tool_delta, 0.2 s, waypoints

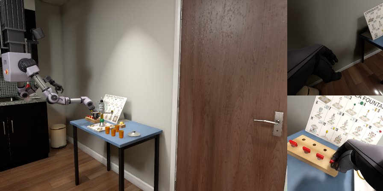R -515 502 1897, -18 97 19, 71 0 70, 2, tips 15 39 124, 21 57 125, 5 56 125, -11 40 63, -27 37 57. L -1064 279 2290, 18 97 -15, -71 3 -70, 33, tips 15 -23 124, 23 -71 125, 5 -71 125, -11 -40 66, -27 -38 59. Base. Camera 557, 0 13 99, 100 -1 0

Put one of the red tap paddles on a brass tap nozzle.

R504499480500500500498t502516494i499490496m500491496r500500498l500500498 L500500500t500500500i500500500m500500500r500500500l500500500 B500500500
